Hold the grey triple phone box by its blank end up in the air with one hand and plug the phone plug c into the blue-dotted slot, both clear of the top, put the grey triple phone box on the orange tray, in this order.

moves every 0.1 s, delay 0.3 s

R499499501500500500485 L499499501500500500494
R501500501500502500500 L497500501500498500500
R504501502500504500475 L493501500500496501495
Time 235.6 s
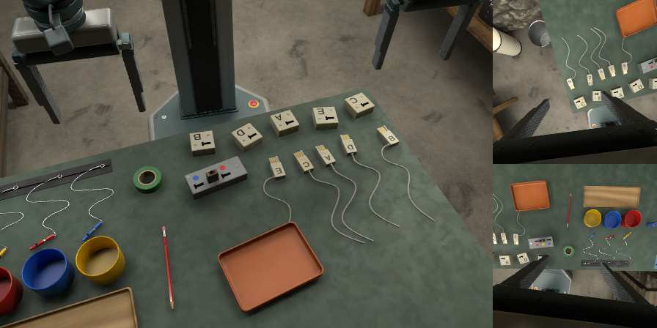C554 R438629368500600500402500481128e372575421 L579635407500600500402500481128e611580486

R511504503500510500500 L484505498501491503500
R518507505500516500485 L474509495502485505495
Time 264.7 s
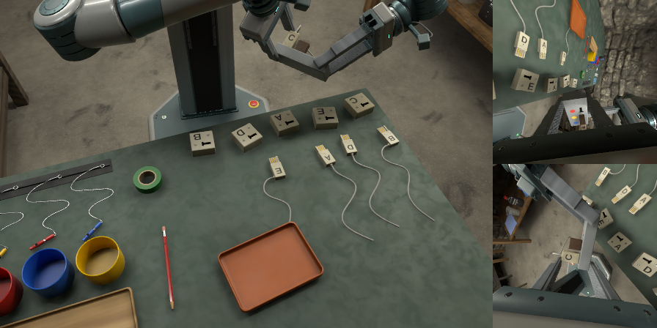C554 R520652444527586542453551428065e419615410 L539656425417543465472413459054e629618526

R490449487 L498500495502498500500
R491443490 L496501488504496500500
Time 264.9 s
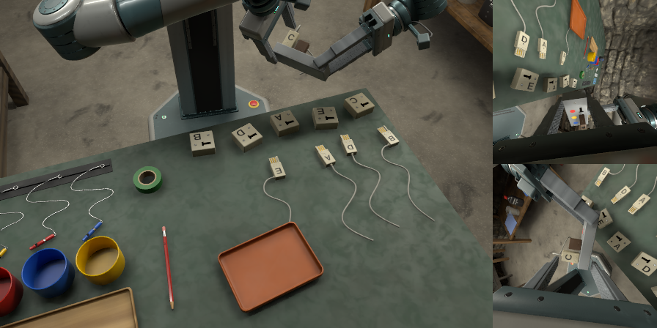C554 R519650443527586542453550428080e419613410 L539656425417543465472413458054e629617526

R494450494 L493503475509492501500
R496463497 L491505463513487501500
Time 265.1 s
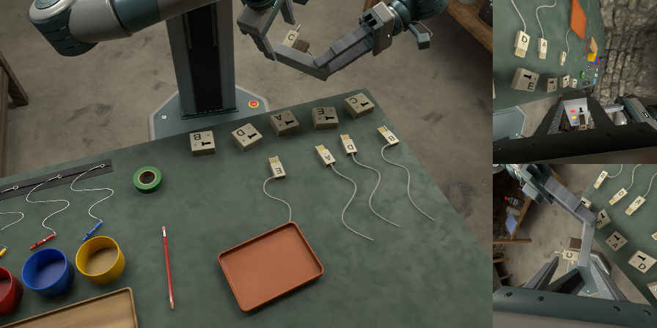C554 R518644440527587542452550428080e418608410 L539656425417543465472413458054e629617526

R498479499 L489507454516484501500
L488508449517482500500
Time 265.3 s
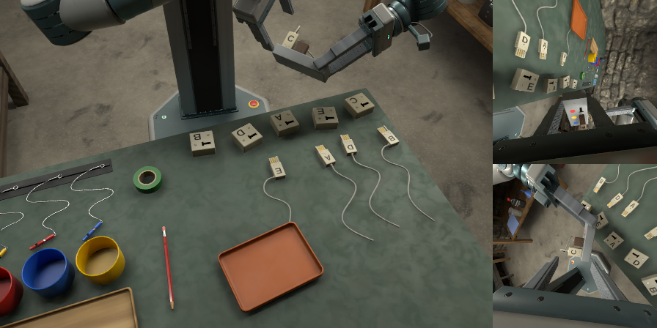C554 R516635438527587542452550428080e418602410 L538657423418544464473415455054e629618523

L488507449517482500500e486485449
L488507449517482500500e484482449
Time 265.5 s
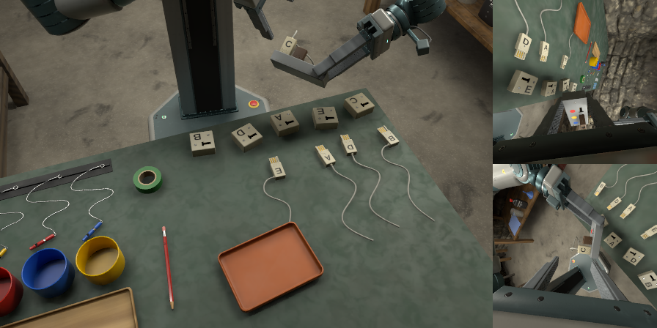C554 R516629438527587542452550428080e418600411 L537658417420547462477418447054e628617517

L488507450517482500500e481479448
Re501501500 L489507450517482500500e478479448
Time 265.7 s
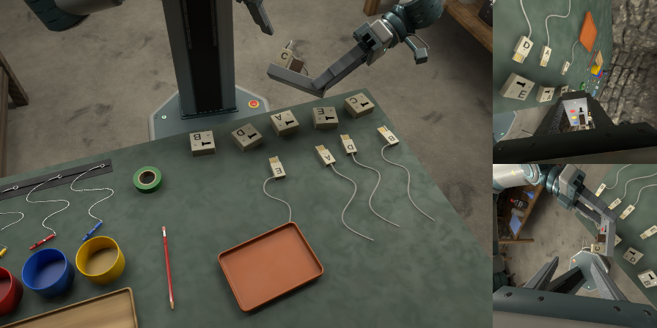C554 R516628438527587542452550428080e419599411 L535659408424550459483424437054e626616509

L489508450517482500500e475477448
L489508450517482500500
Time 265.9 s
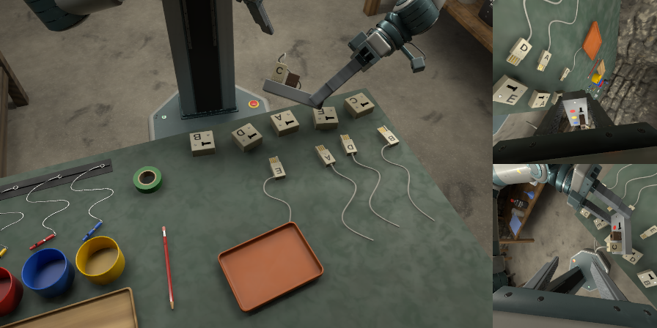C554 R516628438527587542452550428080e419599411 L533661400428554457490430429054e623612500

L488508450517482500500
L488507451517482500500
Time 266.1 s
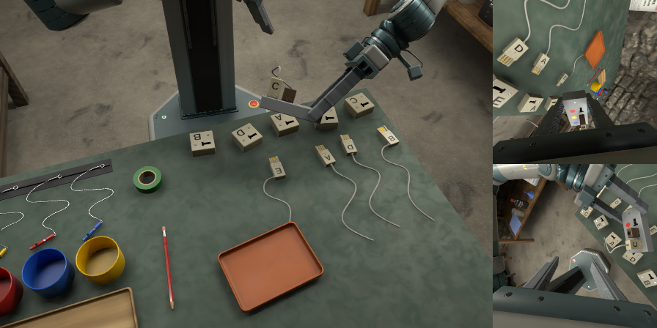C554 R516628438527587542452550428080e419599411 L532662392432558456497438422054e619609492

L488508451517482500500
L489507451517482500500
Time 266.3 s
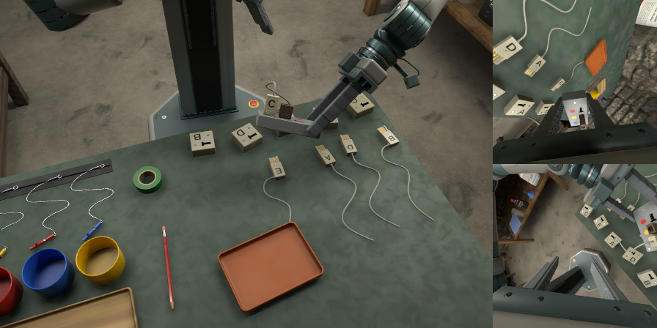C554 R516628438527587542452550428080e419599411 L530664383436563455505446416054e614605484

L489508452517482500500
L489508452517482500500
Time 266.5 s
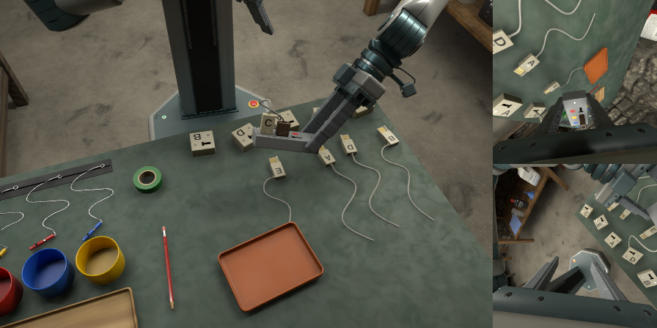C554 R516628438527587542452550428080e419599411 L528665375440567456514454412054e609602476

L488508452517482500500e447494452
L488508452517482500500e442499452
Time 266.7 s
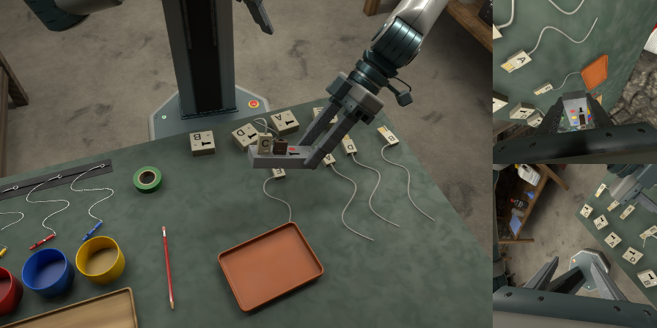C554 R516628438527587542452550428080e419599411 L527667367444571457523463410054e602600468

L488509452516482500500e437504452
L488511453516482500500
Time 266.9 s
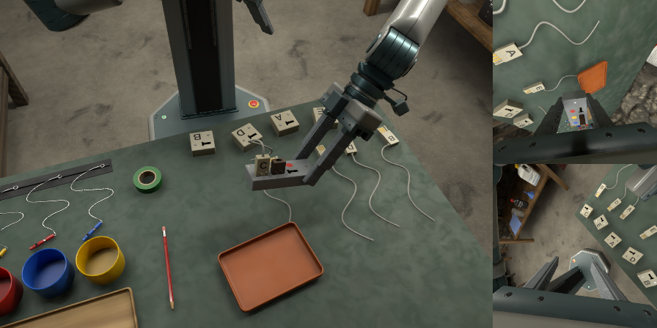C554 R516628438527587542452550428080e419599411 L525668359448575459532472409054e594599460

L488515457514484500500
L489518463513485500500
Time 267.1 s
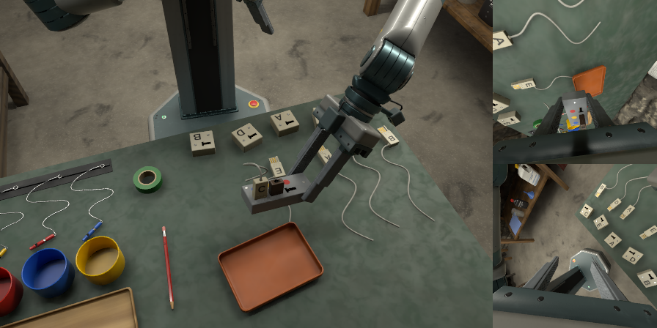C554 R516628438527587542452550428080e419599411 L524670351452579462541481410054e585598453

L490520470511488500500
L493519481507491501500
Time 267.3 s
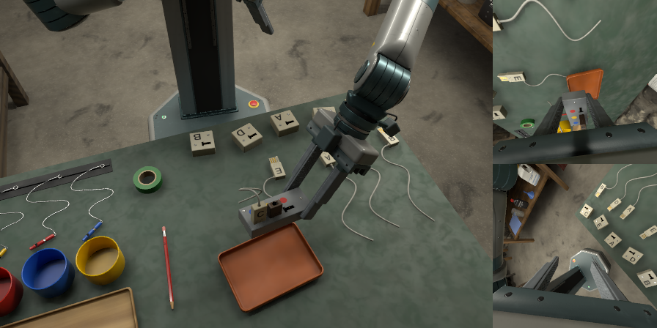C554 R516628438527587542452550428080e419599411 L522672343456583465549490414054e574600446

L495517490504495500500
L498512498
